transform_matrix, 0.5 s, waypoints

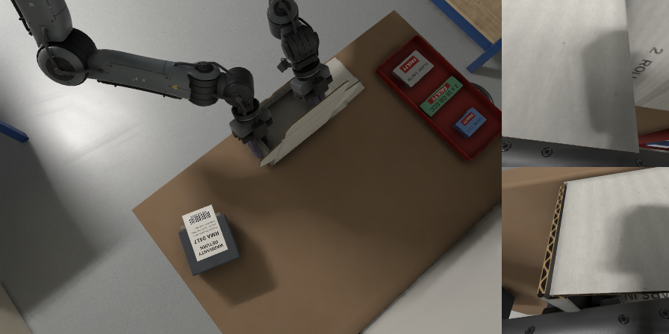R 537 -102 22, 52 -8 -85, -1 99 -11, 18. L 552 100 23, 59 1 -80, -1 100 1, 7. Base. Camera 730 -296 939, -18 15 -97, 63 78 0
right matrix: -0.854 -0.013 0.520 0.537 -0.066 0.994 -0.084 -0.102 -0.516 -0.106 -0.850 0.022; gripper: 0.018
left matrix: -0.804 -0.008 0.595 0.552 -0.002 1.000 0.012 0.100 -0.595 0.008 -0.804 0.023; gripper: 0.007
base: 0.000 0.000 0.000

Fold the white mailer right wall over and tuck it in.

right matrix: -0.842 -0.002 0.540 0.536 -0.069 0.992 -0.103 -0.104 -0.536 -0.124 -0.835 0.013; gripper: 0.008
left matrix: -0.800 -0.004 0.600 0.550 0.002 1.000 0.009 0.099 -0.600 0.009 -0.800 0.026; gripper: 0.030
